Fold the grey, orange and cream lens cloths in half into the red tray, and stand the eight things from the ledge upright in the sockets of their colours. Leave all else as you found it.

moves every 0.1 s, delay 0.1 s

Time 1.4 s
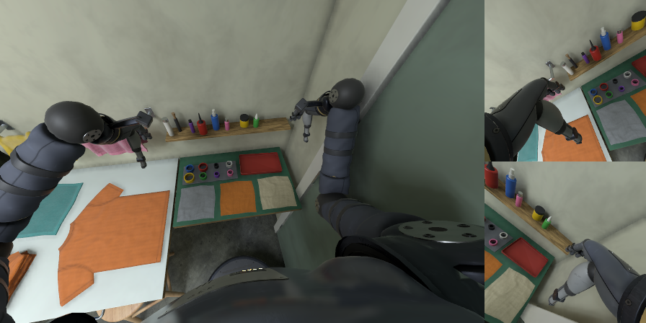C554 R555605364500600500477500597096t515488623i521606624m504606625r487607622l472604602e569619293 L425598331500600500523500403096t515512623i521394624m504394625r487393622l472396602e378584257

hold
Lm500502500
Li498500500m500519499r500511501l500502501
Li496500500m500544485r500542494l502524507
Li495500500m501555462r502563467l506554496
Lm502541456r503550448l507561468
Li498500500m502517469r502523457l505538455
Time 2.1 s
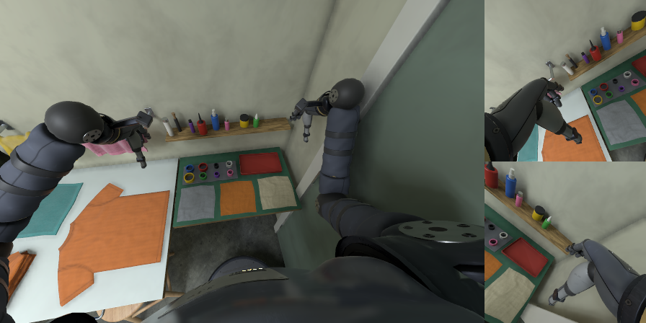C554 R555605364500600500477500597096t515488623i521606624m504606625r487607622l472604602e569619293 L425598331500600500523500403076t515512623i517395624m505448599r488450602l476438605e378584257

Lm501504488l501510466
Lm500501494l500499484
Lm500500496r500500498
Rm500498500 Lr500499496l501500496
Ri498500500m500481499r500489501l500498501
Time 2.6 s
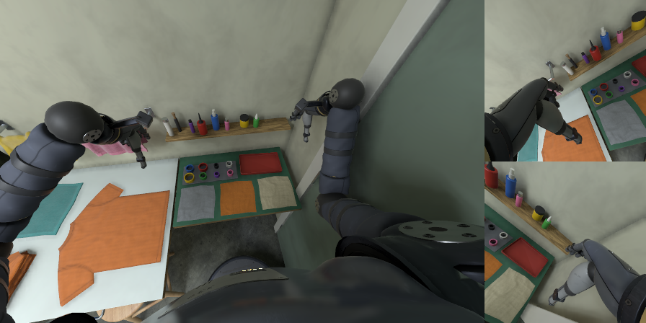C554 R555605364500600500477500597096t515488623i521606624m504606625r487607622l472604602e569619293 L425598331500600500523500403072t515512623i515394624m506457575r490461569l478461561e378584257

Ri496500500m500456485r500458494l502476507 Lm500500499r500500498
Ri495500500m502445462r502437467l506446496 Lr500500499
Rm502459456r503450448l507439468
Ri498500500m502483469l505462455
Rl501489465
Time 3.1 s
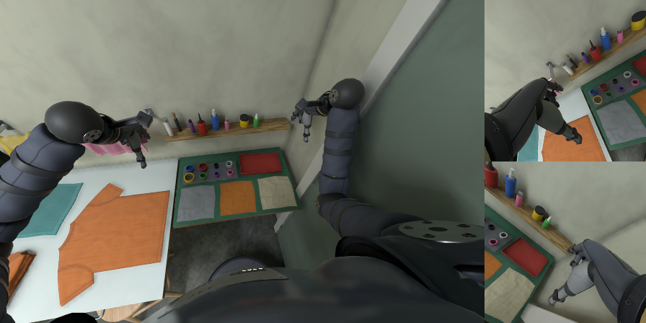C554 R555605364500600500477500597072t515488623i516604624m506545585r490540580l478541586e569619293 L425598331500600500523500403072t515512623i515394624m506456574r490460566l479461559e378584257

Rm500499494l500500486
Rt500501500i500499500m500500496r500500495l500501494 Lt500499500i500501500
R495501498t500509501i500491501 L499501499500500499500t500491502i500508502
R488504495t500513501i500489501 L497503497t500488501i500512501
R478507491500499501500t500515501i500485501 L494507494501499497500t500485501i500515501
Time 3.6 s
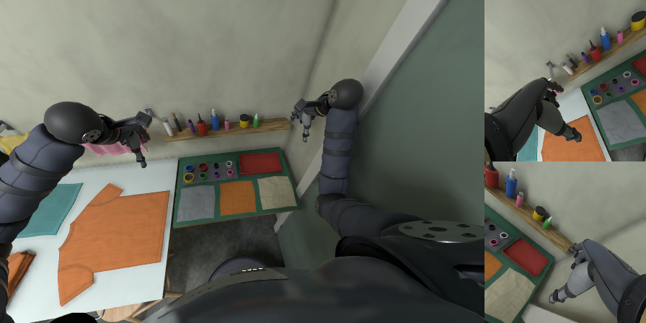C554 R553605363500600500477500597063t515493624i516599625m506544575r490540567l478539560e569619293 L425598331501600500523500403064t515507624i515400625m506456574r490460566l479461559e377585257

R470509487499499502500t500513500i500486500 L491510491502499495500t500489500i500512500
R464511484499498502500t500513500i500487500e496508488 L490512489502498495500t500489500i500512500
R461512483500498502500t500507500i500494500m500500499r500501499l500500499e501507487 L490512488502498495500t500496500i500504500
R462513482500499502500t501518499i501484499m500500497r500500498l501500498e504506488 L492514488502499494500t500485499i500515499m500500498r500499498l500500499
R463513482499499503500t500503500i500496500m500500499r500501500l501500500e497507488 L493514488501499494500t500497500i500503500m500500501r500499500l500500501
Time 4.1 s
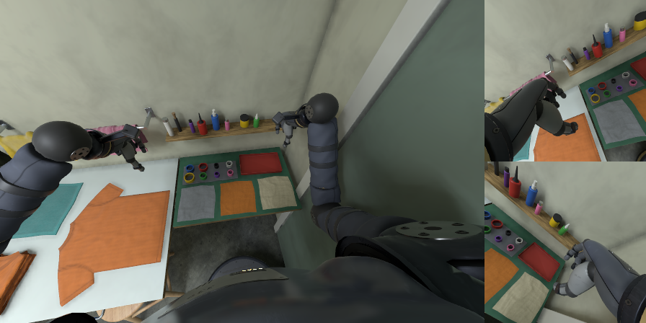C554 R536611356497600499475500597035t515512624i516581625m506544574r490540566l478539560e566623288 L421604326509600503525501403039t515491625i515417625m506456574r490460566l479461559e374586246

R463513482499498503500t500513498i500488498m500500498r500500498l500501498e499505490 L493514488501498494500t500501500m500500501l500500501
R462513481499498502500t499494500i499507500m500500502r500500501l500500501e499505490 L493515487502498494500t500502500m500500501r500500501
R463513480499498502500e496505491 L494516486502499494500
R463514479e499504493 L496515486502499495500
R464514479500499502500e499503494 L496515486502498495500
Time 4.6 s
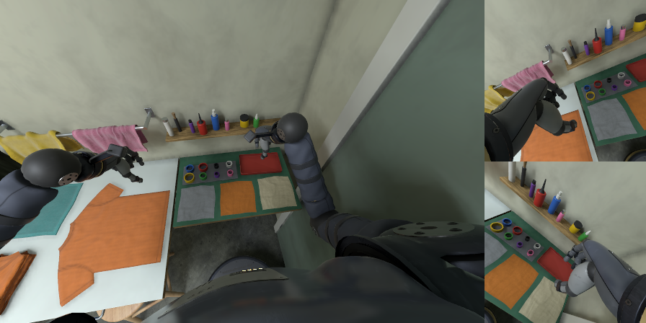C554 R516618346493600498472500596031t515516624i515579625m506544574r490540566l479539560e565626282 L418612320520598506527501404033t515487624i515420625m506456574r490460567l479461560e369584230

R465513480500498503500e501501497 L497516486501498494500
R465513479499498503500e495503495 L498517486501499494500
R465514479499498502500e496501497 L498517486502499494500
R464514478499499502500e496501499 L498517486502498494500
R465514478499499502500e497499503 L500517486502498494500
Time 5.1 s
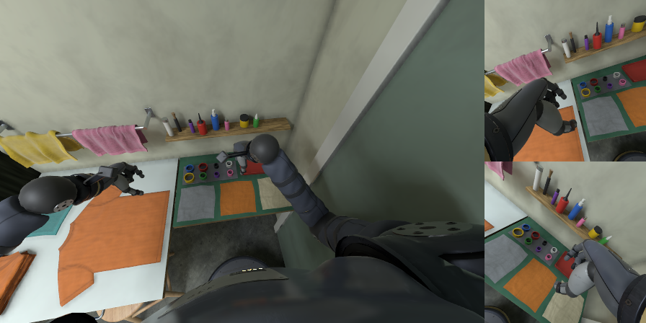C554 R497625335490599497469500595033t515514624i515580625m506544575r490540566l479539560e563627280 L417620312530595510530500405033t515486624i515420625m506456574r490460567l479461560e366577216

R465514478499498503500e494500502 L501517486502498495500
R466513479e493499504 L502517485501499496500
R466514477e494496511 L503518485501499497500
R466514476e490496509 L504518484
R467515475e483501499 L505519484500500499500
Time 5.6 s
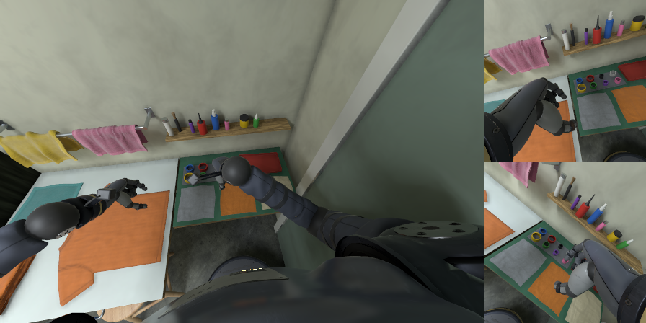C554 R478633323488599496468500595033t515514624i515580625m506544575r490540566l479539560e560626283 L418630305537592513533501406033t515486624i515420625m506456574r490460567l479461560e365569209

R467514474 L505519483
R469514474 L505519482
R471513474 L506519482
R475512478 L506516485
R481509483500500501500 L505512489
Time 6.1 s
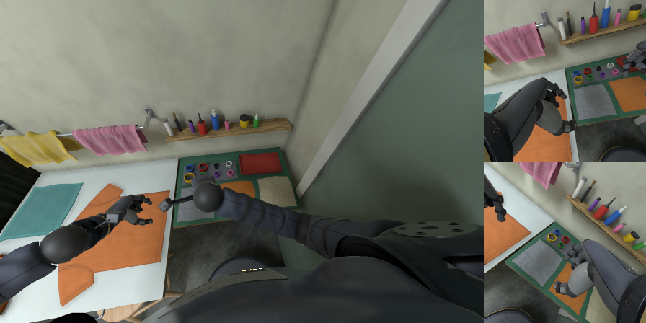C554 R461640309488599496468500595033t515514624i515580625m506544575r490540566l479539560e549628279 L421640296537592513533500405033t515486624i515420625m506456574r490460567l479461560e366567206

R489505490 L503507494
R496502496 L502503497
L501501499
hold
hold
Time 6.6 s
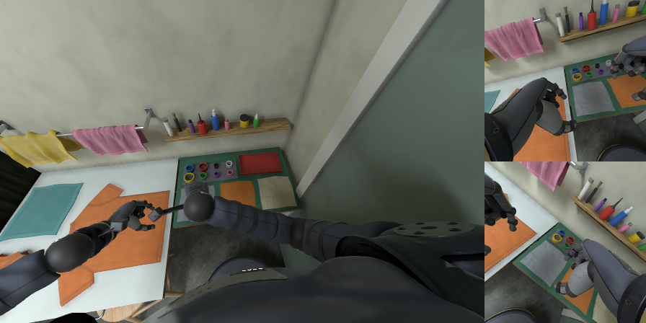C554 R457642306487599496468500595033t515514624i515580625m506544575r490540566l479539560e545629276 L422642293537592513533500405033t515486624i515420625m506456574r490460567l479461560e366568204

hold
B500500501
B500500509
B500500522
B500500537
R499500499 L499500499 B500500550
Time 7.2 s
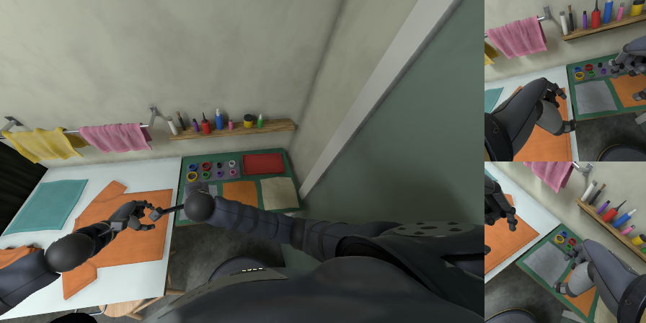C554 R457642306487599496468500595033t515514624i515580625m506544575r490540566l479539560e545629275 L422642293537592513533500405033t515486624i515420625m506456574r490460567l479461560e366568206

R498500498500499500500 B500500561
L499500499 B500500569
B500500573
L500499499 B500500575
B500500573
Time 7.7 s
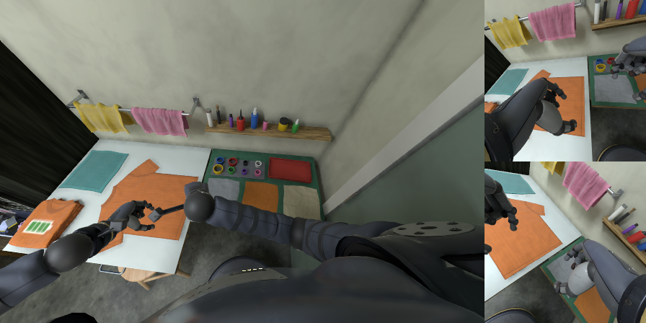C554 R457642305487599495467500594033t515514624i515580625m506544575r490540566l479539560e547629275 L422642293537592513533500405033t515486624i515420625m506456574r490460567l479461560e366568208

B500500569
B500500561
B500500550
L501500501 B500500537
B500500523
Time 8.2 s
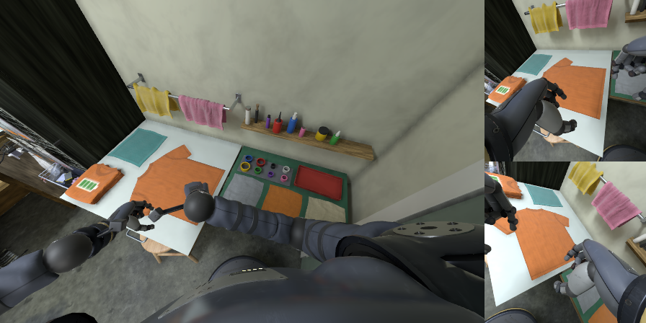C554 R457642306487599496467500594033t515514624i515580625m506544575r490540566l479539560e546629276 L422642293537592513533500405033t515486624i515420625m506456574r490460567l479461560e366568206

R502500501 B502500509
R502500501500501500500 L502500501 B511500501
B526500499
B540500499
B548500499
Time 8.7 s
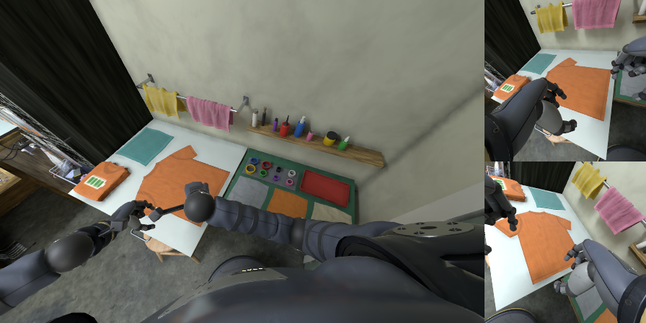C553 R457642306487599496468499595033t515514624i515580625m506544575r490540566l479539560e545629276 L422642294537592514533501405033t515486624i515420625m506456574r490460567l479461560e366569204

B549500500
B541500500
B526500500
B509500498
B500500492
